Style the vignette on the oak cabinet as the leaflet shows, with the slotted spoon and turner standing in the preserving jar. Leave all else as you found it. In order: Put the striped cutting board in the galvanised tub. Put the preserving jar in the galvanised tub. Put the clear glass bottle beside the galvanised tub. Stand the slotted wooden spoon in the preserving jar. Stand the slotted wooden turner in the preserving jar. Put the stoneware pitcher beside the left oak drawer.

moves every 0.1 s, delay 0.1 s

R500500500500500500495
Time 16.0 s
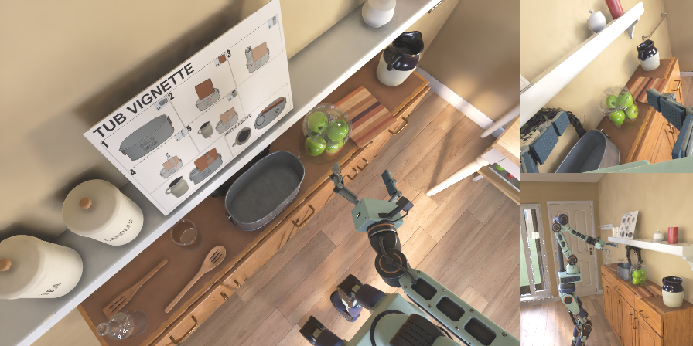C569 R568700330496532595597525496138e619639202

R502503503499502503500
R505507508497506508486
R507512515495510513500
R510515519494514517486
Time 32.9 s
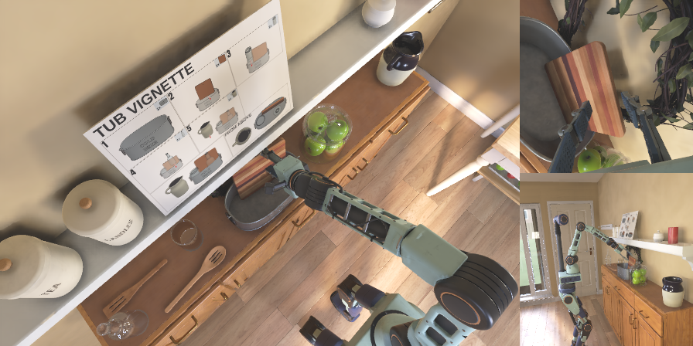C569 R508730347456566561459425552067e589639249

R498496474504488492500
R482502474507482488508
R470507475508479485500e499502508
R466508474508478485509e497504513
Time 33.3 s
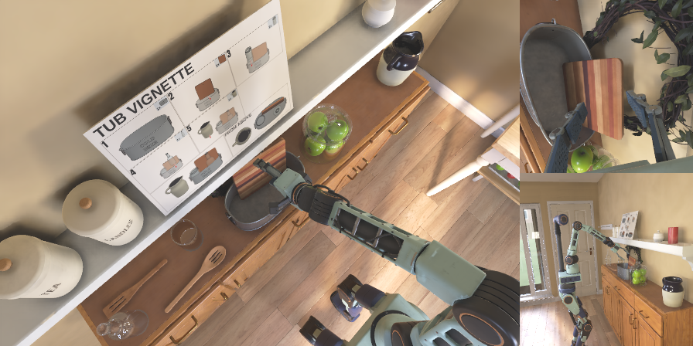C569 R502730336453568556437430533080e591638246

R466508474508479486500e494505513
R463508471508479486509e491505514
R463508471508479487500e489506516
R463508471508479487508e487508518
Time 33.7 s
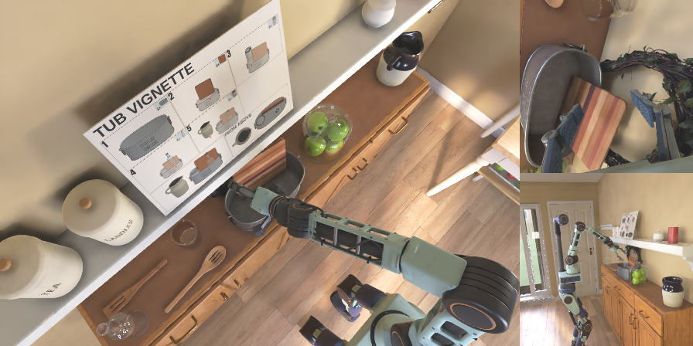C569 R486733324452572549417444501095e587640252

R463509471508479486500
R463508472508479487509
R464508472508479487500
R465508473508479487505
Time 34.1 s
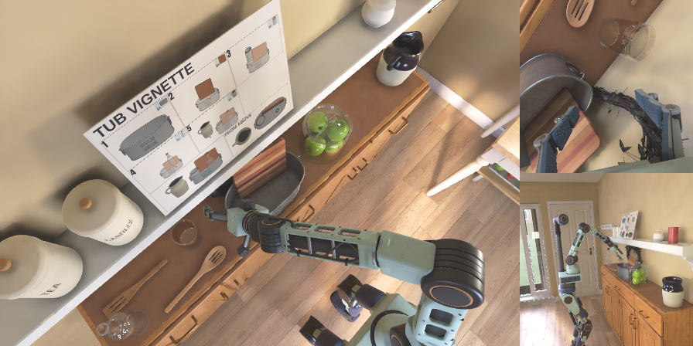C569 R470737312453577543412464468109e579645261

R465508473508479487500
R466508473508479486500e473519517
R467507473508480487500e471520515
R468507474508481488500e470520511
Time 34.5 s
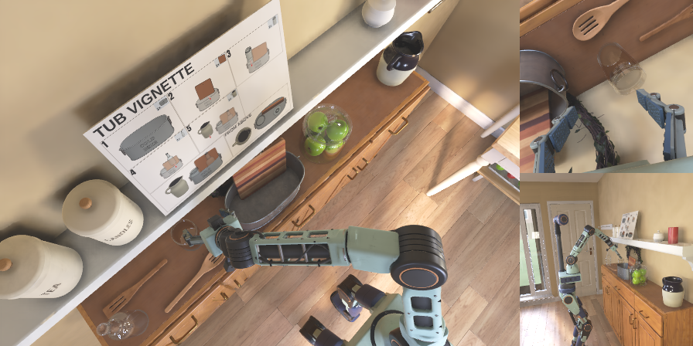C569 R455740300457582539422488439112e567653268

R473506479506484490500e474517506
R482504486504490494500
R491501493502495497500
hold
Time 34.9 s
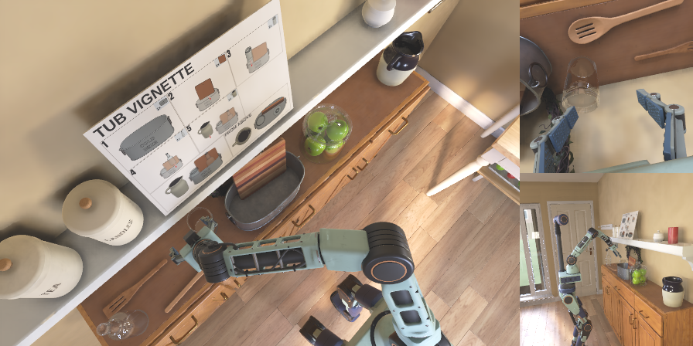C569 R446742293460584537433501426112e558659269

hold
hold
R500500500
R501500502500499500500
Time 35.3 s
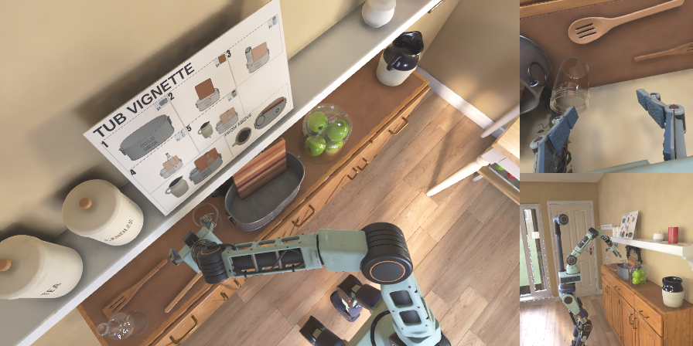C569 R446742294460584537433501426112e559659269

R508500511500497500500
R516499522500496501500
R525498534499494501500
R527500540499493500500e532502522
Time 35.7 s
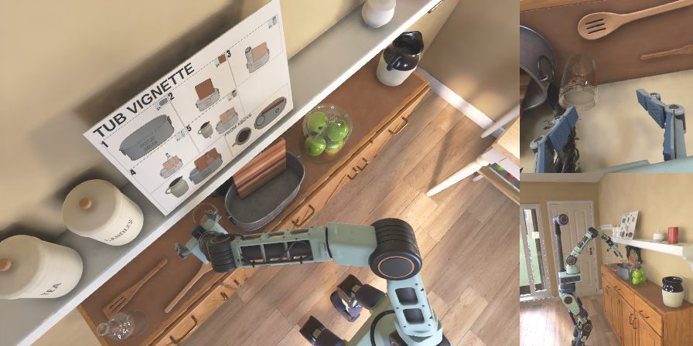C569 R453742302457583534438500422112e566657273

R518513536499495500500
R502525524499497500500
R492527513
R491521508501500500482
